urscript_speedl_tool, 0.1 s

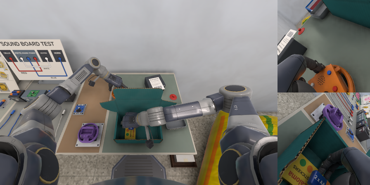R -44 593 199, 0 97 24, -100 0 0, 26, tips 15 26 124, 24 68 125, 7 67 125, -10 43 56, -22 42 51. L -145 584 432, 1 100 3, -98 0 19, 96, tips 15 9 124, 24 -100 126, 6 -104 126, -9 -40 66, -21 -39 59. Base. Head 0 54. Camera 632, 0 81 58, 100 0 0

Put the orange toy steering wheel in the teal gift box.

speedl(in_tool([0.007, 0.001, 0.027, 0.00, 0.00, 0.00]), a=5) # right
rq_move(226) # right
set_thumb([0.000, 0.000, 0.000]) # right
set_index([0.000, 0.000, 0.000]) # right
set_middle([0.000, 0.000, 0.000]) # right
set_ring([0.000, 0.000, 0.000]) # right
set_little([0.000, 0.000, 0.000]) # right
speedl(in_tool([0.003, 0.001, 0.004, 0.00, 0.00, 0.00]), a=5) # left
rq_move(0) # left
set_thumb([0.000, 0.000, 0.000]) # left
set_index([0.000, -0.010, -0.005]) # left
set_middle([0.000, 0.000, 0.000]) # left
set_ring([0.000, 0.000, 0.000]) # left
set_little([0.000, 0.000, 0.000]) # left
set_base([0.000, 0.000, 0.00])
set_head([0.00, 0.00])
